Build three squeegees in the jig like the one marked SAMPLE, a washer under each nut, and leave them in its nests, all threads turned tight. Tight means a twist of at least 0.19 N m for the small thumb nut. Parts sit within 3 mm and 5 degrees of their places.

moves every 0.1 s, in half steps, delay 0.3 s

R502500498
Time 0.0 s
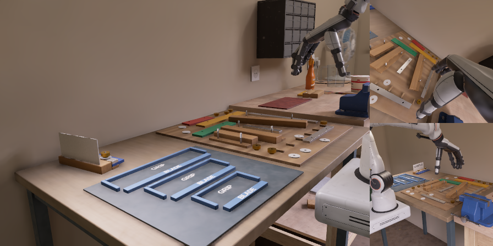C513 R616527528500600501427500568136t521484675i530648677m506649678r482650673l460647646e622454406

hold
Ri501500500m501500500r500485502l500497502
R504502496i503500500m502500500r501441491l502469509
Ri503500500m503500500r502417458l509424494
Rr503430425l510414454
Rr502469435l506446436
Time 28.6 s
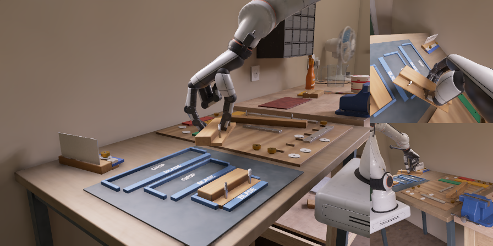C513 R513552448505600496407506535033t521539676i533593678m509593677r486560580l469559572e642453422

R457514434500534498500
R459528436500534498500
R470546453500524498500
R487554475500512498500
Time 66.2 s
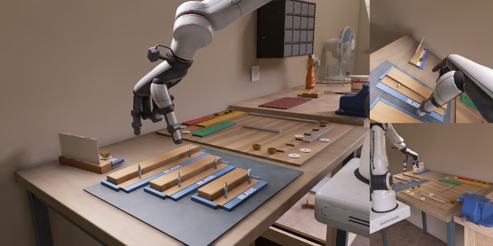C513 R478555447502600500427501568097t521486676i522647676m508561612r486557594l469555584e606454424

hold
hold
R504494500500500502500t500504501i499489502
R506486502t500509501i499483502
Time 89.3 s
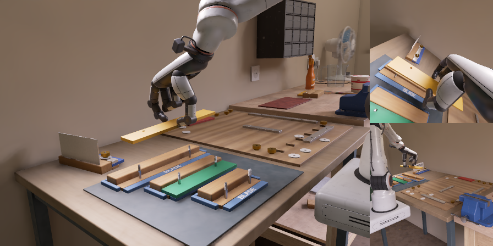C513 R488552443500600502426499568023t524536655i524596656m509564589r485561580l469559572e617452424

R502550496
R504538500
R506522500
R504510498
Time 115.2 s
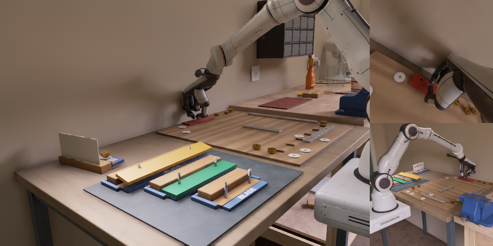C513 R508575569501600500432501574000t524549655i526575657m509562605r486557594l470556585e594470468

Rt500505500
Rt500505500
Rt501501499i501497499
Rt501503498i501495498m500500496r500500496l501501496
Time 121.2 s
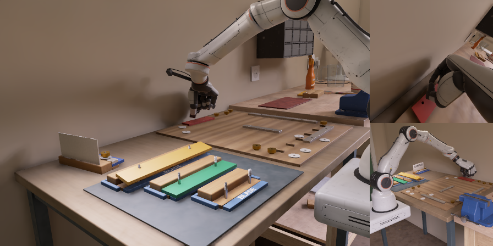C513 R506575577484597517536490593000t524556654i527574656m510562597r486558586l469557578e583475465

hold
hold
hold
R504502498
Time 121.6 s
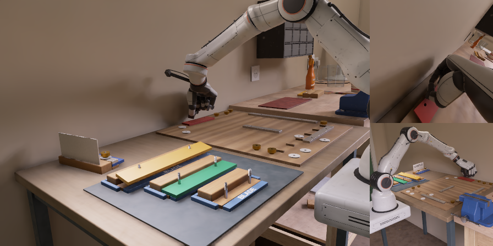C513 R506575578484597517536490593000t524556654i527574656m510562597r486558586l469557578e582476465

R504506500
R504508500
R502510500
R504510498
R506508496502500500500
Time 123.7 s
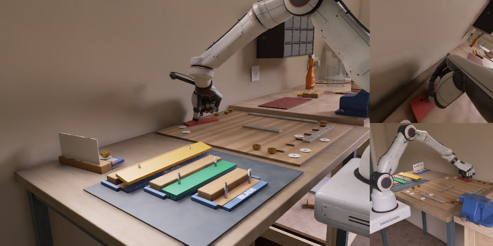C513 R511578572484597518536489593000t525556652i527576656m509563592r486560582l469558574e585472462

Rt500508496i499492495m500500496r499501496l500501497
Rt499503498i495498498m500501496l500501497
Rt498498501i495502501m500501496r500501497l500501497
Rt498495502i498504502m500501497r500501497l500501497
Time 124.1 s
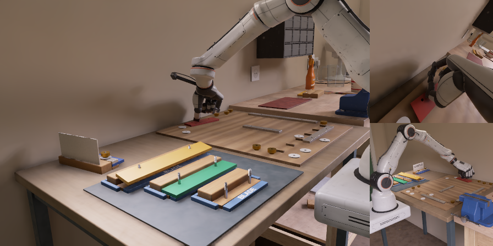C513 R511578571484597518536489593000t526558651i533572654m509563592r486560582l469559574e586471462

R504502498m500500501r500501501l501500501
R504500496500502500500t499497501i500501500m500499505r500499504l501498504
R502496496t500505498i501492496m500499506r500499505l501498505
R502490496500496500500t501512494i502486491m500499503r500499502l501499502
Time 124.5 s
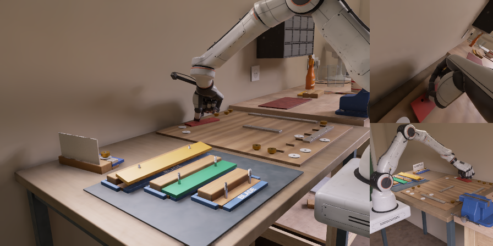C513 R511578572484597518536489593000t525557652i527576656m509564588r486561578l468560571e586471462

R502484496500488496500i502488493m500500501
R504482494500476492500t500497500i500503498m500499504r500499503l501500502
R502484490498464490500t499481503i496522502m500500508l500499502
R505486486499452486500t498474502i495529503m500499511r500498509l500498508
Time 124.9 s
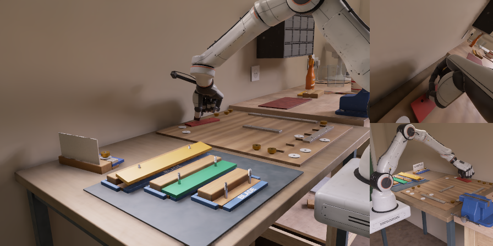C513 R512576571485597517533489594000t525558651i530573654m509563593r486560583l469558575e587470461

R505490482497446486500t498476503i496526503
R505490484495446488500i497512501r500499506l501499506
R505490486495448488500t500496501i498503500l501500502
R507494486494454490500i499499500
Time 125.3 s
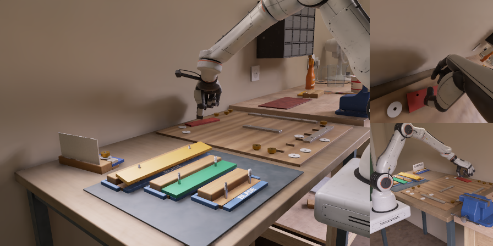C513 R512573568490599511499489599026t523534653i526601657m509561605r486557591l469556583e592466459

R505494488494460494500t500501500
R504494490494462496500t500501500i500499500
R502496490494464496500i500499500
R503498488494466496500
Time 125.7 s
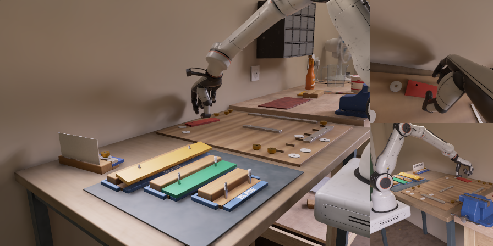C513 R513572565497600505464494593031t523530654i524603657m509561605r486557593l470556584e597464459

R502500490494474498500
R504502494496486500500
Rt500501500i499499499
R502502498498498500500
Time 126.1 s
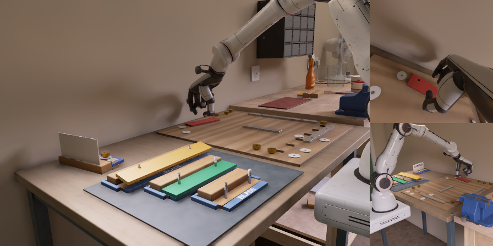C513 R513571563500600501442499582030t523531654i524602657m509561605r486557593l470556584e598464460

Ri500499500
hold
hold
hold
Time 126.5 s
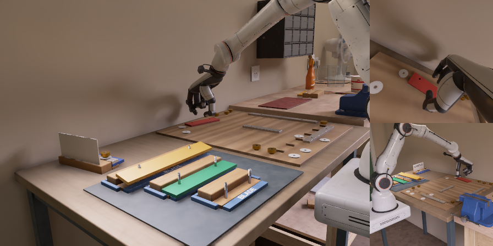C513 R513571563500600500440500580028t523532654i523601656m509561605r486557593l470556584e598465461

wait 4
R502490498t501505500i500497500
R502478496t502511500i501492500
R502458496500500502500t501514500i501488500
R502446492t501510500i502488500
R501442474t500506500i501489500
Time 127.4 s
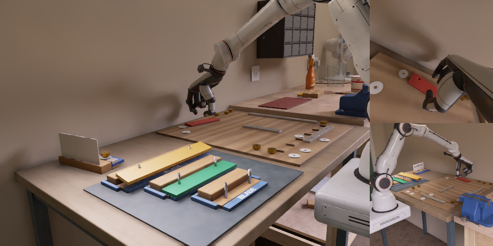C513 R513569563500600500440500580022t524537654i524598656m509561605r486557593l470556584e599464460

R500448450500498500500t500503500i500495500
R495464420500496500500t500504500i500496500
R494482398500494500500t500496499i500497499
R491494380498494498500t501502497i502491496m500500497r500500497l500500497
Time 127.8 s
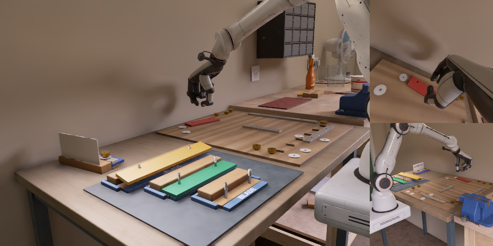C513 R513558557499600500440499580004t524548655i525585657m509561605r486557593l470556584e603460453

R492498372498492498500t500502500i500499500m500501500r500500501l501500500
R492500368498492500500t500505499i500497499m500500499r500500499l500500499
R494500370498494500500t500500502i499504502m500500502r500500502l500500502
R494500370496494498500t500500501l500500501
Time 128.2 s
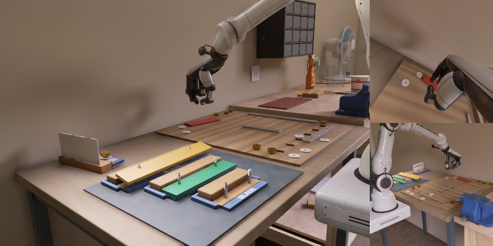C513 R511555533499600501436499577000t525549653i526579655m509561603r486557592l470556583e611455439

R492502368496492498500
R492502370496492498500
R490502367496492500500
R492502368498492500500
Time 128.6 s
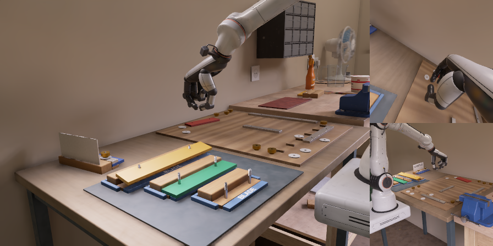C513 R509555505499600501433499574000t525550654i526582656m509561605r486557594l470555585e621452428

R492504368498494498500
R493508376496494498500
R493518392496494498500
R495534420496494498500
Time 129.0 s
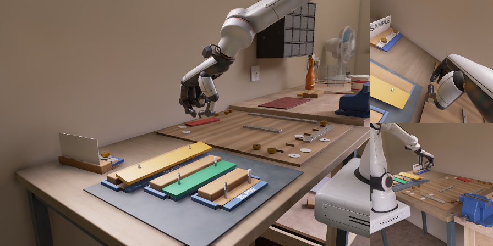C513 R507555477499600502429498571000t525550654i526582657m509562605r486557594l470555585e630452423

R498548446
R501554472
R502548490
R504534496
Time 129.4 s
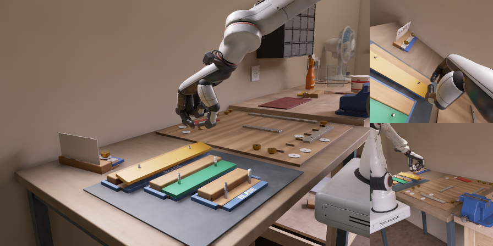C513 R505561460500600501427499568000t525550654i526582657m509562605r486557594l470555585e629452424

R504518496
R504506498
hold
hold
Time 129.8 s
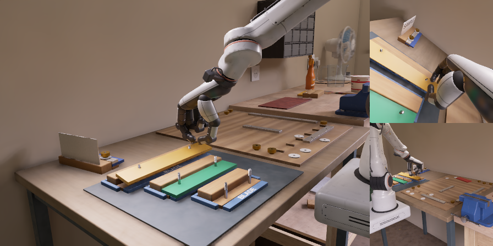C513 R505568459500600500427500568000t525550654i526582657m509562605r486557594l470555585e626452425

hold
R502504498
R502506498
R504510498
R504510496
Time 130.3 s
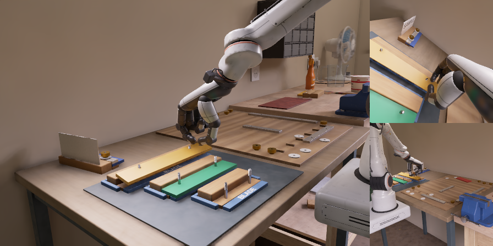C513 R505569459500600500427500568000t525550654i526582657m509562605r486557594l470555585e625452425

R504512498
R504512498
R504512498
R502510498
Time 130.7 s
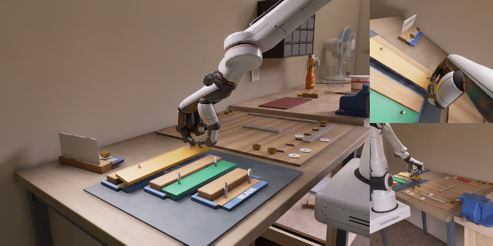C513 R505571459500600500427500568000t525550654i526582656m509562605r486557594l470555585e624452425

R502508498
hold
hold
hold
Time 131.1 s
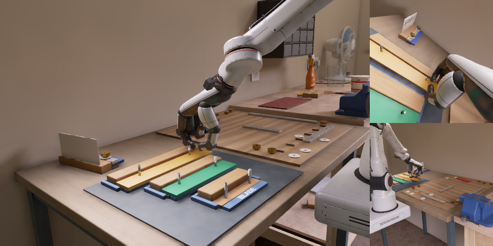C513 R505573459500600500427500568000t525550654i526582657m509562605r486557594l470555585e623452425

R504492498t500495500i499506500
R504480498t500489501i499511500
R502462498t499484500i498515500
R502448500t498486502i498513500
R503440512t499491501
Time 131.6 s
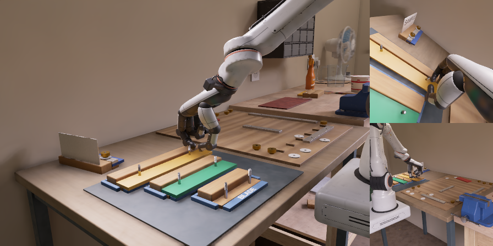C513 R505571459500600500427500568005t525548654i525586657m509562605r486557594l470555585e624452425

R507444528500502500500t500497500
R510458554500504500500
R509474580500504500500t500500499
R510488603500506500500
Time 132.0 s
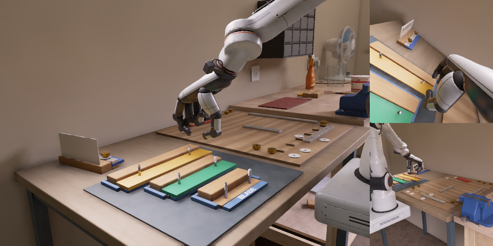C513 R505560461499600500427499568028t523532656i523601657m509562605r486557594l470555585e631452424

R513496617500508500500
R515500623500508500500
R515502625502508500500
R513502623504508502500
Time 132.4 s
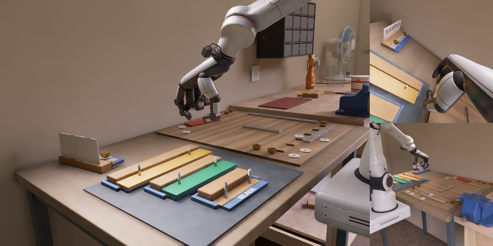C513 R507555480500600499430500571028t523532655i523601657m509562605r486557594l470555585e627452424

R513502621504508502500
R515502623504508500500
R515502625504508500500
R515502623502508500500
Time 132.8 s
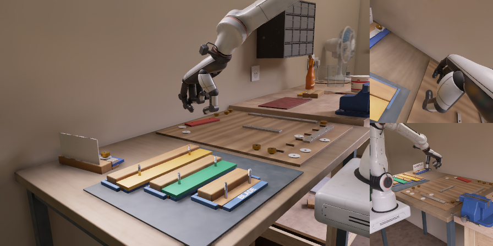C513 R509555507500600498433501575028t523532655i523601657m509562605r486557594l470555585e618452430

R513502623502510500500
R513504623504510502500
R513508613504508502500
R512518595504506500500
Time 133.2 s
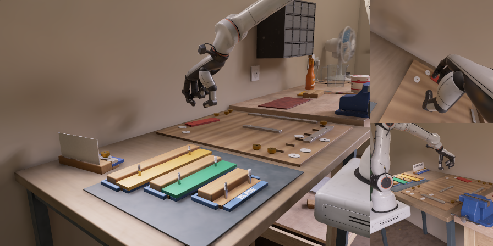C513 R511555534500600498438502578028t523532655i523601657m509562605r486557594l470555585e609456442

R509532574504504500500
R506548544
R503558520504502502500
R502556504
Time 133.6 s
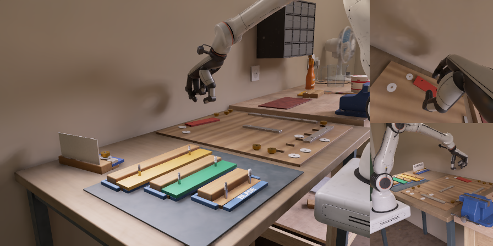C513 R513557557500600498441501581028t523532655i523601657m509562605r486557594l470555585e602461455

R502546498502502500500
R502530496
R500516496
R500506496
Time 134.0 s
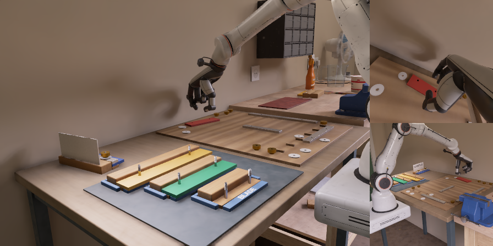C513 R513568562500600499442500582028t523532655i523601657m509562605r486557594l470555585e599464459

hold
hold
hold
hold
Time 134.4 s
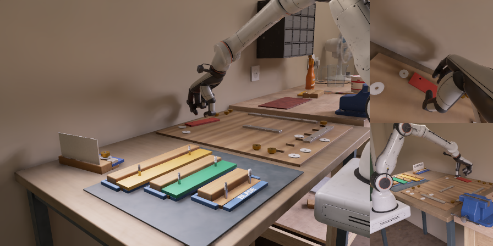C513 R513571562500600500443500582028t523532655i523601657m509562605r486557594l470555585e599464460

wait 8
R502510498
R502518498
R502526498502500498500
R502526498
R502520496
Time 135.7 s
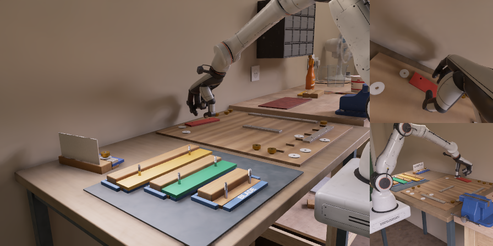C513 R513573562500600500443500582028t523532655i523601657m509562605r486557594l470555585e598465460

R502512498
hold
hold
R504500498t500506500i500498500
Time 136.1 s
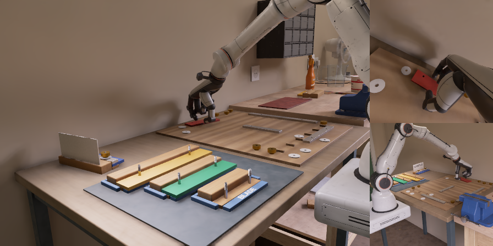C513 R513578562501600501443500582028t523532655i523601657m509562605r486557594l470555585e597465461

Rt501508500i501495500
hold
Rt500499500i501495500
Rt500502498i500496498r500500499
